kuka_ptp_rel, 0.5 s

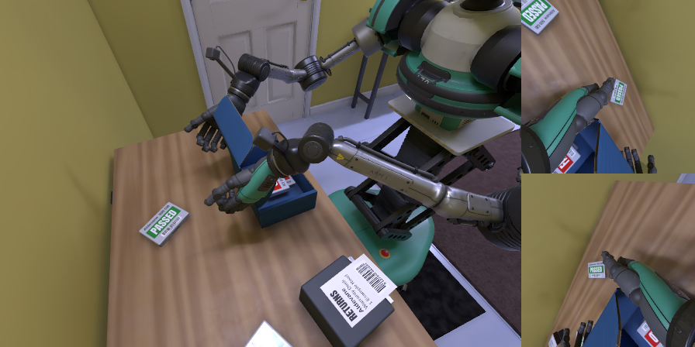R joints 58 22 -33 90 37 -68 129, 696 -56 166, 50 83 -26, 50 -52 -69, 0, tips 64 95 80, 23 81 105, 5 84 111, -13 78 106, -32 69 91. L joints 75 36 -61 89 51 -56 143, 696 55 165, 49 -83 -27, -49 -52 69, 0, tips 64 -95 79, 23 -80 105, 5 -84 111, -13 -79 106, -32 -68 91. Torso joints 206. Base. Camera 721 427 552, -20 -65 -73, -93 35 -6

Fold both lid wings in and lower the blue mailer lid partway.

R: PTP_REL {A1 -2.71, A2 1.03, A3 -0.08, A4 4.23, A5 -3.43, A6 2.66, A7 1.52}
L: PTP_REL {A1 -1.97, A2 1.57, A3 0.02, A4 4.27, A5 -5.70, A6 2.32, A7 3.43}
L: SET_little({little_x 1.0, little_y -0.4, little_z 0.0})
